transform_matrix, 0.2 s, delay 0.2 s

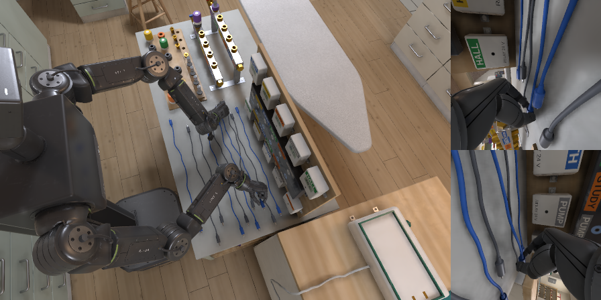R 588 -182 34, 4 -74 -67, 100 6 0, 2, tips 13 29 104, 13 51 104, 6 38 53, -9 36 47, -18 35 43. L 562 287 10, -4 75 -66, -100 -6 -1, 3, tips 12 -27 105, 13 -49 107, 6 -36 62, -9 -34 55, -18 -33 50. Base. Camera 381 -347 1046, 13 38 -92, 95 -31 0
right matrix: -0.041 0.998 0.043 0.588 0.670 0.059 -0.740 -0.182 -0.741 -0.002 -0.671 0.034; gripper: 0.002; thumb: 0.013 0.029 0.104; index: 0.013 0.051 0.104; middle: 0.006 0.038 0.053; ring: -0.009 0.036 0.047; little: -0.018 0.035 0.043
left matrix: 0.045 -0.998 -0.039 0.562 -0.661 -0.059 0.748 0.287 -0.749 -0.008 -0.662 0.010; gripper: 0.003; thumb: 0.012 -0.027 0.105; index: 0.013 -0.049 0.107; middle: 0.006 -0.036 0.062; ring: -0.009 -0.034 0.055; little: -0.018 -0.033 0.050
base: 0.000 0.000 0.000

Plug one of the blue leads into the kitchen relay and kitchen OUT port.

right matrix: -0.083 0.992 0.095 0.586 0.664 0.126 -0.737 -0.176 -0.743 0.002 -0.669 0.055; gripper: 0.000; thumb: 0.014 0.036 0.101; index: 0.015 0.045 0.102
left matrix: -0.013 -1.000 0.016 0.562 -0.671 0.021 0.741 0.286 -0.741 -0.002 -0.672 0.028; gripper: 0.000; thumb: 0.014 -0.044 0.099; index: 0.016 -0.033 0.100; middle: 0.006 -0.037 0.057; ring: -0.009 -0.034 0.052; little: -0.017 -0.033 0.047
